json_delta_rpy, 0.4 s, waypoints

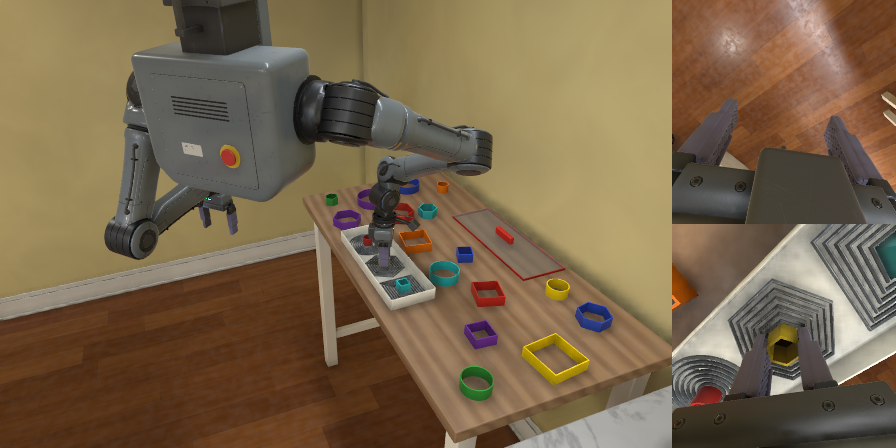R 378 -174 891, 0 -1 -100, -95 -30 0, 30. L 231 317 971, 0 0 -100, 0 -100 0, 94. Base. Camera -775 -662 1753, 75 42 -51, 46 -88 -5

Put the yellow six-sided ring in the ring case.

{"right": {"position": {"x": -0.1, "y": -0.1, "z": -0.9}, "rotation": {"roll": 0.0, "pitch": -0.2, "yaw": 0.0}, "grip": 0.47}, "left": {"position": {"x": 0.1, "y": -0.4, "z": -0.1}}, "base": {"forward": -0.1, "left": 0.0, "turn_left": 0.0}}
